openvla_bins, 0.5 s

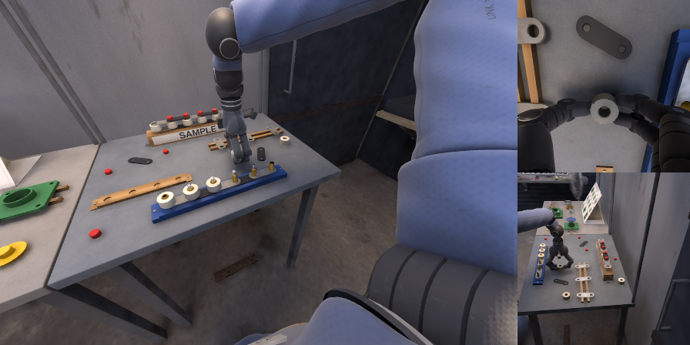R -81 -59 629, 0 76 65, 45 58 -68, 30, tips 0 -28 158, 15 25 160, -15 24 160. Base. Camera 383, 0 -77 -64

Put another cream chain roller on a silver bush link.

123 143 45 128 128 128 26 128 129 128 128 126 128 128 127 128 128 128 128
